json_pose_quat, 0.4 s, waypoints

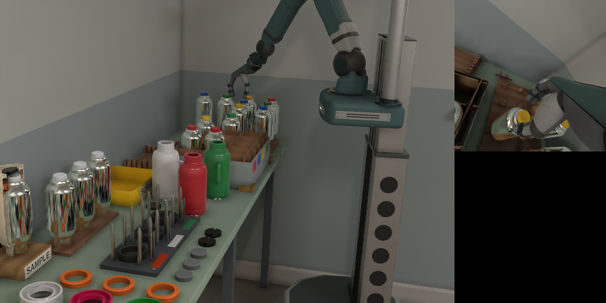R 468 -293 241, 1 -1 -100, 79 -61 1, 52, tips 15 13 124, 24 80 125, 7 80 125. Base. Camera 312 2149 689, 8 -96 -27, -100 -9 4
{"arm": {"position": [0.468, -0.293, 0.241], "rotation": [0.006, 0.897, 0.443, 0.004], "gripper": 0.052, "thumb": [0.015, 0.013, 0.124], "index": [0.024, 0.080, 0.125], "middle": [0.007, 0.080, 0.125]}, "base": [0.000, 0.000, 0.000]}

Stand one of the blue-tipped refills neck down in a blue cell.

{"arm": {"position": [0.451, -0.400, 0.229], "rotation": [0.008, 0.930, 0.367, 0.000], "middle": [0.006, 0.081, 0.125]}}
